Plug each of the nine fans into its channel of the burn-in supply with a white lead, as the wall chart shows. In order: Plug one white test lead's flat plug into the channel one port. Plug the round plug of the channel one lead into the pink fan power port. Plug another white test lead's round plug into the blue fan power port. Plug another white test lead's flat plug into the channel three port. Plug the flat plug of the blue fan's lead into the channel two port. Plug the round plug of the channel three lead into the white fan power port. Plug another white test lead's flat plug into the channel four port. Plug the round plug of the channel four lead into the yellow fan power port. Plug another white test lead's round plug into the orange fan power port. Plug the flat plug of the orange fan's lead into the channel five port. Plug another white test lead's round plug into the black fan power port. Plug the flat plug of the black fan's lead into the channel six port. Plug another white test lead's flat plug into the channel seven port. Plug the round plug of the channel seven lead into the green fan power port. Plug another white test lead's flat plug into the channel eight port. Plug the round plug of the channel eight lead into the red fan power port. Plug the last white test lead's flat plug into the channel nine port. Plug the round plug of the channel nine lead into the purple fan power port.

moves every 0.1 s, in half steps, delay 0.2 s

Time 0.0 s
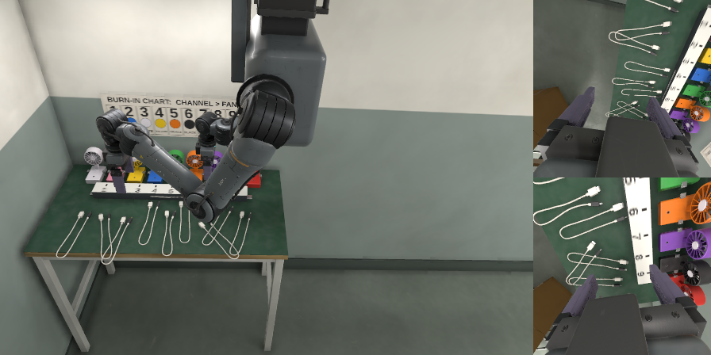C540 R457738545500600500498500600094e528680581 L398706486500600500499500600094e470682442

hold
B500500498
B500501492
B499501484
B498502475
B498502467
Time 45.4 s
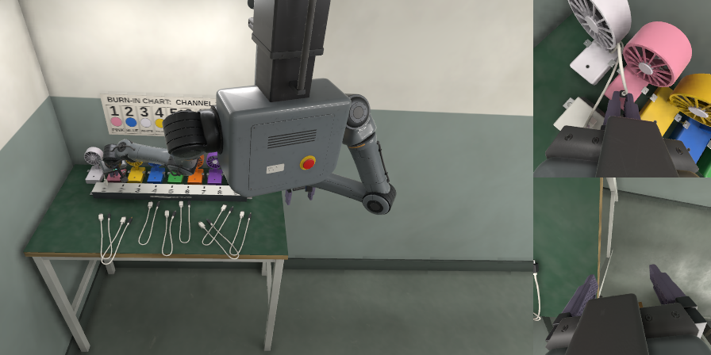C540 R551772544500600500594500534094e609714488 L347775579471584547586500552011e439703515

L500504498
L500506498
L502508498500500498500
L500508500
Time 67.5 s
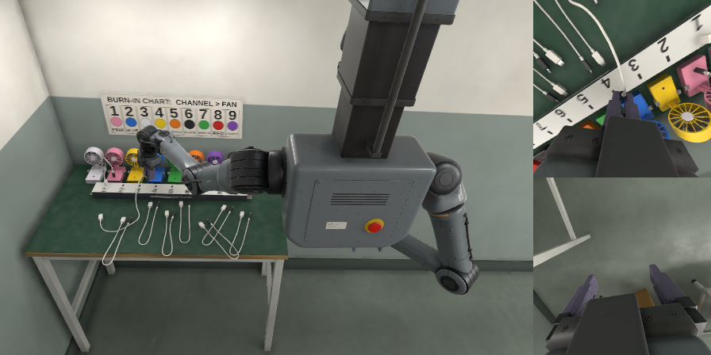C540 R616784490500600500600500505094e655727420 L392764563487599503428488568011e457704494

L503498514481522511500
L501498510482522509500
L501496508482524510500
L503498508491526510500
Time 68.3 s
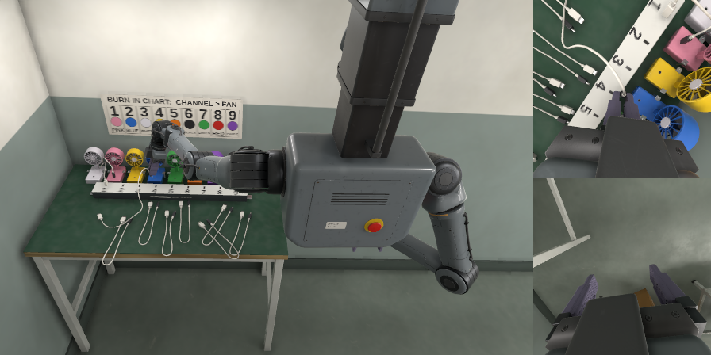C540 R616784490500600500600500505094e655727420 L393763568471595489460499592011e456697499

L503502508502532506500
L503502508502532506500
L504502505502530506500
L504502505502530506500
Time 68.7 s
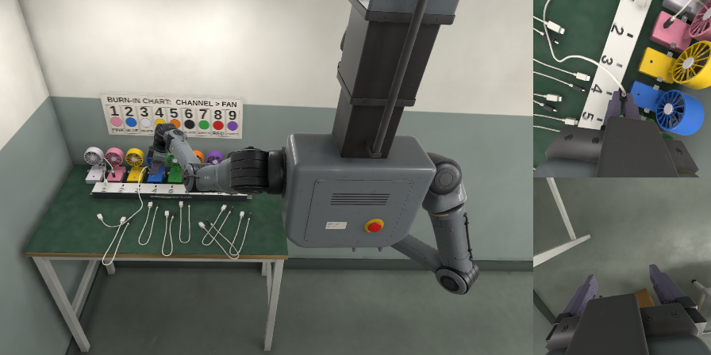C540 R616784490500600500600500505094e655726420 L394764570465594498483496599011e456705492

L502504506502532506500
L502504506502532506500
L502504506502530506500
L505504507502530506500
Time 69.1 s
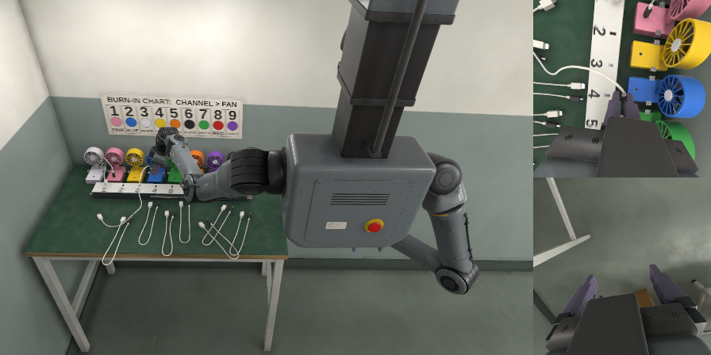C540 R616784490500600500600500505094e655727420 L395764571462592507505495600011e457711486

L505506507502530506500
L504506505502530506500e496514476
L505506507502532506500
L503506508502532506500
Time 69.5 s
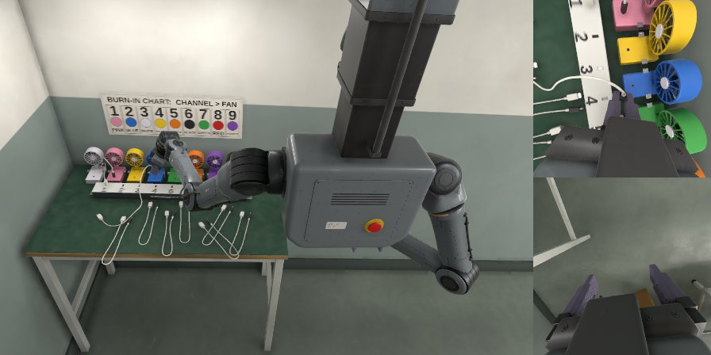C540 R616784490500600500600500505094e655727420 L396765573461590518531494595011e457715481

L505508507502530506500
L505508507502530506500
L505510507502532506500
L503508508502532506500
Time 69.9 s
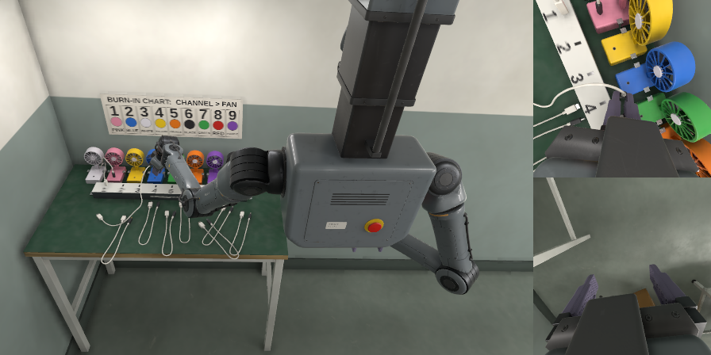C540 R616784490500600500600500505094e655727420 L396767574462588529553495584011e457718477

L503508509502530506500
L501510510502530506500
L501512510501532504500
L498514511501528504500
